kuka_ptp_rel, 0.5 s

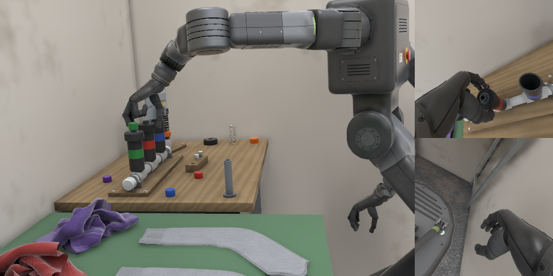R joints -40 14 -6 74 32 7 -17, 59 -280 477, 0 0 -100, 100 0 0, 40, tips 15 20 124, 21 74 126, 4 75 125, -12 75 122, -28 77 109. L joints 96 50 -103 95 55 -73 84, 564 303 957, 0 0 -100, -86 -50 0, 58, tips 15 -10 124, 24 -83 125, 6 -83 125, -10 -40 66, -21 -39 60. Torso joints 312. Base. Camera -281 1353 1180, 51 -84 -20, -86 -51 -6

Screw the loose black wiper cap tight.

R: PTP_REL {A1 0.03, A2 -0.07, A3 -0.02, A4 -0.13, A5 -0.03, A6 0.11, A7 -0.05}
R: GRIP(39.7)
L: PTP_REL {A1 -4.07, A2 -18.05, A3 4.89, A4 -26.83, A5 11.90, A6 -30.24, A7 40.64}
L: GRIP(57.8)
